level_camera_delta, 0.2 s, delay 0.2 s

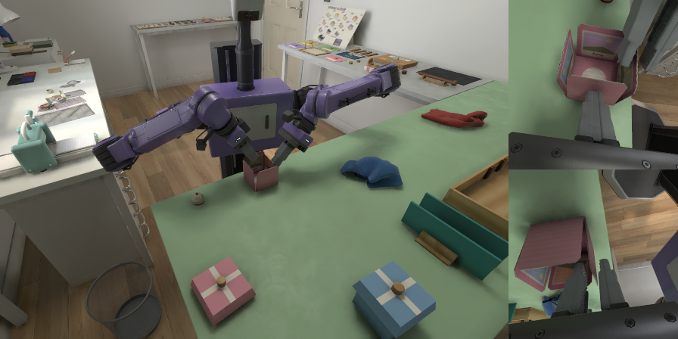R -15 442 643, 49 85 21, -46 4 89, 19. L 63 466 635, -58 76 -29, -45 0 89, 0. Base. Camera 519, -1 61 79, 100 1 0

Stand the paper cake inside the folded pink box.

R492472499500501500501 L537466519500500500500 B500500500
